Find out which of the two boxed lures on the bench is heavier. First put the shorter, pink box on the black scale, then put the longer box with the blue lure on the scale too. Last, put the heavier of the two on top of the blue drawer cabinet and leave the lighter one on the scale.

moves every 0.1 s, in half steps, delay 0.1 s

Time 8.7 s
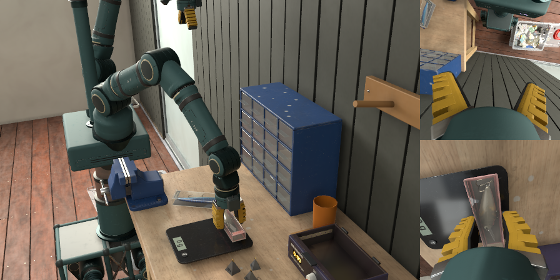C525 R505696523505600502594495533038e459594571 L474588684500600500467500594087e401549726

R500518500500500500520
R500510500
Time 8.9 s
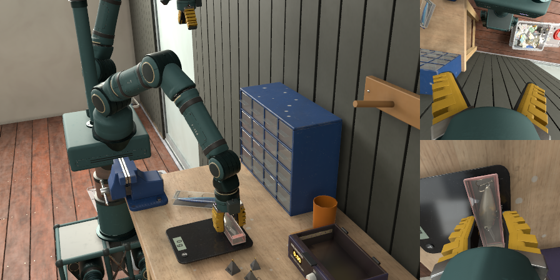C525 R505700523505600502594495533038e460596570 L474587684500600500467500594087e401549726

hold
hold
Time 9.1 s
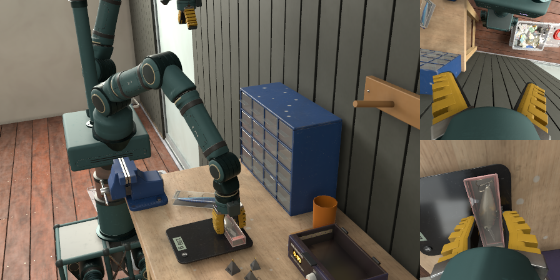C525 R505701523505600502594495533038e460596570 L474587684500600500467500594087e401549726

hold
hold
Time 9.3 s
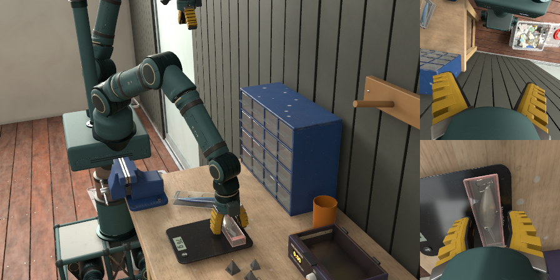C525 R505701523505600502594495533056e460596570 L474587684500600500467500594087e401549726

hold
hold
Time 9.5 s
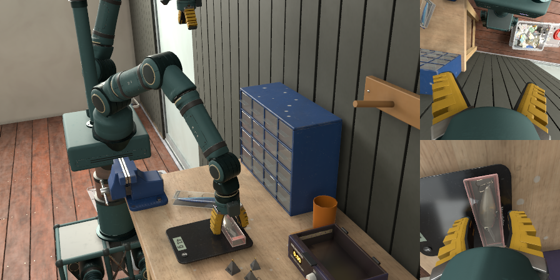C525 R505701523505600502594495533056e460596570 L474587684500600500467500594087e401549726

R500480500
R500456503e483470506
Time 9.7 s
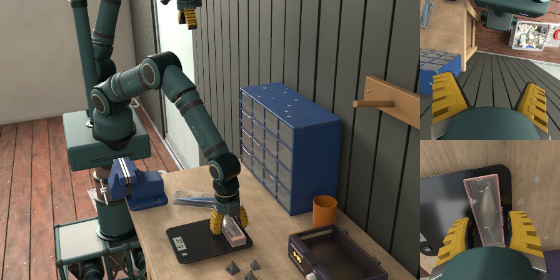C525 R505701523505600502594495533056e460596570 L474587684500600500467500594087e401549726

R493434516499498499500
R483430531500494500513
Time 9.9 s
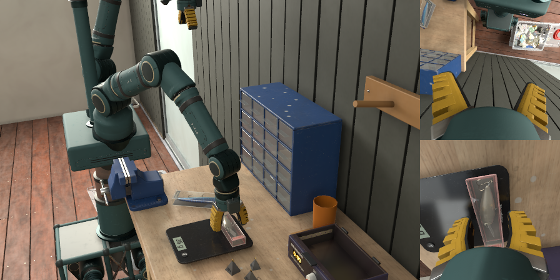C525 R505697524505600502594495533056e459594570 L474588684500600500467500594087e401549726

R478448545499482501500
R476472550499470501525
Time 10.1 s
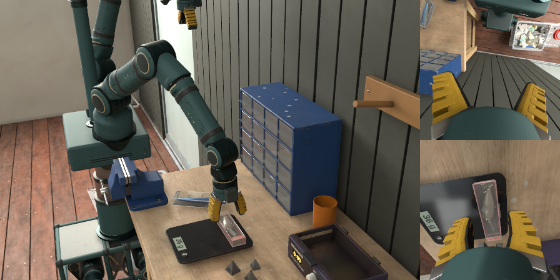C525 R503689527505600501594495535056e456587573 L474587684500600500467500594087e401549726

R478490548499464501500
R478498545499464501512
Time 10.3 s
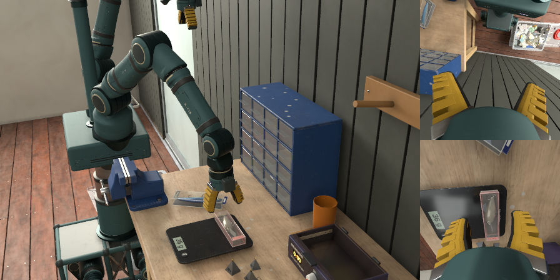C525 R501686532505600501589495545075e453581576 L474587684500600500467500594087e401549726

R478500548499464501500
R476500550499464501500
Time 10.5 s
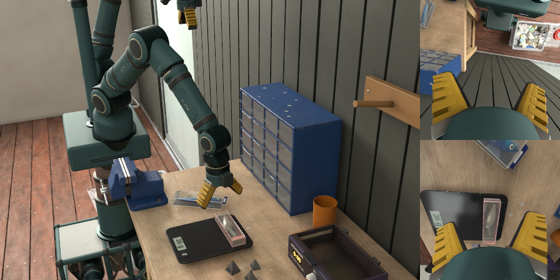C525 R498686537504600501583496556087e451578577 L474587684500600500467500594087e401549726

R476502547500464503500
R476502547500462503500
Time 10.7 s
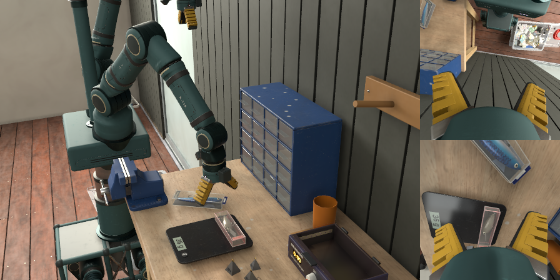C525 R496686542504600501575497566087e449575579 L474587684500600500467500594087e401549726

R478504548499464501500
R478504548499464501500
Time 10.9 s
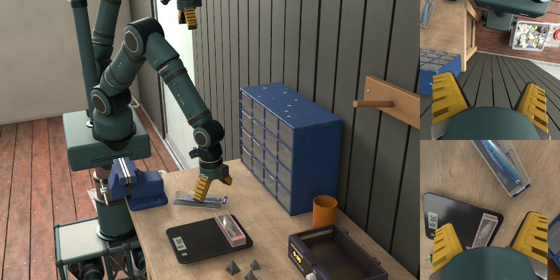C525 R493686547502600501565498576087e448573580 L474587684500600500467500594087e401549726

R476504547499464501500
R478504545500464503500
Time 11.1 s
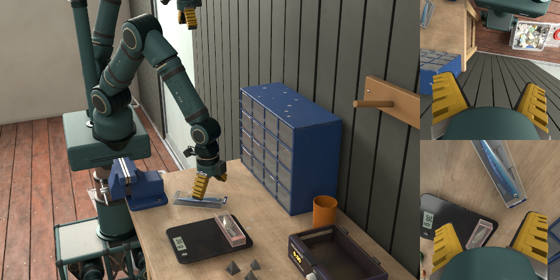C525 R491686551502600500557498582087e446571582 L474587684500600500467500594087e401549726

R476508547500464503500
R478512548499466501500
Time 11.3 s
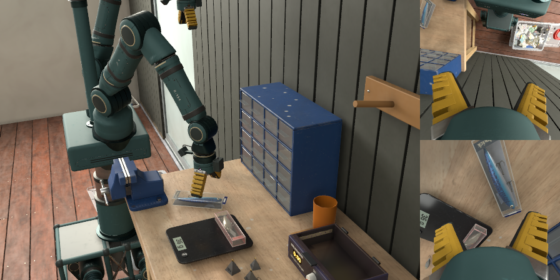C525 R488687557501600500542499591087e445570583 L474587684500600500467500594087e401549726

R475528551499472501500
R476542550501482501500
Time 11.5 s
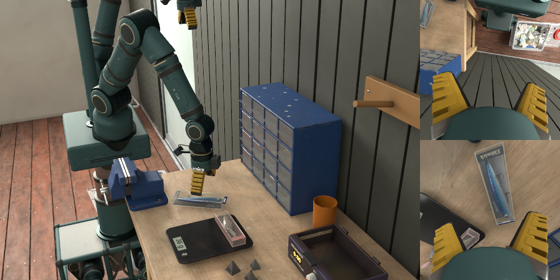C525 R486688561501600500533500594087e445568584 L474587684500600500467500594087e401549726

R483548534501490501500
R492544514
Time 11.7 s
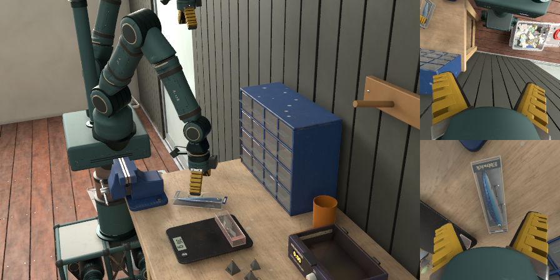C525 R483692568500600500523500597087e446569584 L474587684500600500467500594087e401549726

R499528504
R500510500
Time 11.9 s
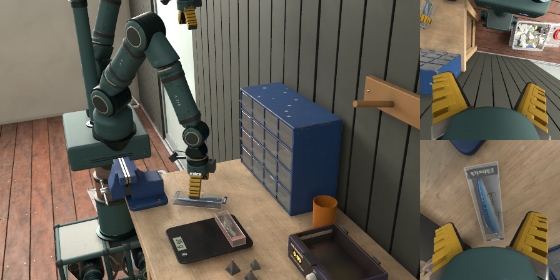C525 R482696569500600500521500598087e449572584 L474587684500600500467500594087e401549726

hold
hold
